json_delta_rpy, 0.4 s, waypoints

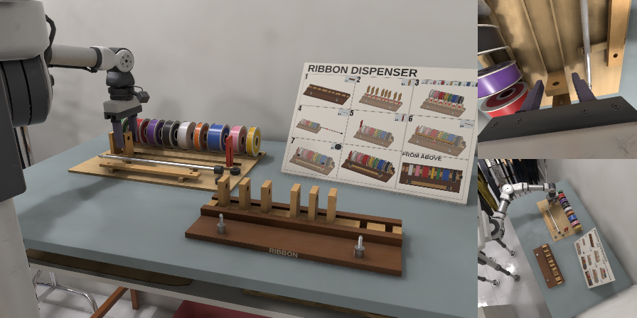R 758 302 55, 0 0 -100, -99 -13 0, 56. Base. Camera -62 -500 383, 83 45 -33, 47 -88 -2

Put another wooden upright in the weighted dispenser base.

{"arm": {"position": {"x": 0.0, "y": 0.4, "z": -3.1}, "rotation": {"roll": -0.1, "pitch": 0.1, "yaw": 0.5}, "grip": 0.23}, "base": {"forward": -0.5, "left": 0.0, "turn_left": 0.0}}
